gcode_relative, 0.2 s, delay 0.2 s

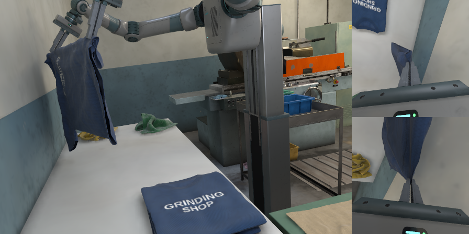R 871 -286 1358, 64 -3 -77, 72 36 59, 5. L 658 264 1365, 41 0 -91, 85 36 38, 4. Base. Camera 622 1247 1287, -21 -95 -23, -96 24 -11

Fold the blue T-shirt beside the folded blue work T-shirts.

T1 G91 G1 X0.3 Y-3.5 Z0.6 A2.1 B0.1 C-2.9 S1.9
T2 G91 G1 X37.7 Y5.0 Z0.3 A2.1 B-2.5 C-3.4 S3.5
